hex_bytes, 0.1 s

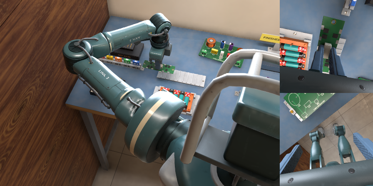R 405 747 410, 0 100 0, 76 0 -65, 110. L 43 883 751, 0 100 1, 29 -1 96, 13. Base. Camera 1827, -3 82 57, 100 4 0

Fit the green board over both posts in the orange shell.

80080080080080080000072E72780A800800800EF5800800800
